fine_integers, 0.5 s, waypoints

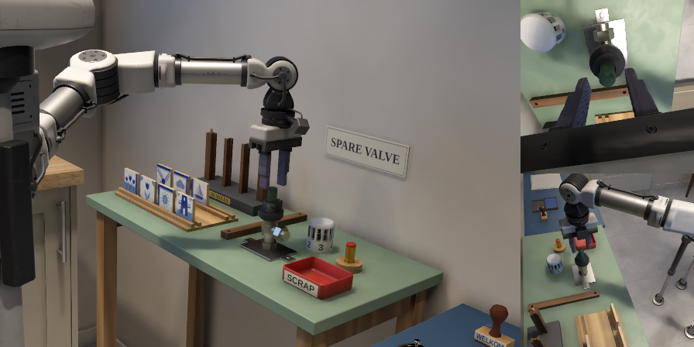R 784 -197 155, 0 -1 -100, -95 30 0, 42. Camera -400 -751 521, 87 43 -26, 46 -89 6
78425,-19674,15531,18549,-25231,85,4182

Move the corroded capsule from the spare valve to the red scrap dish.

78517,-19676,12901,18645,-25196,94,4182
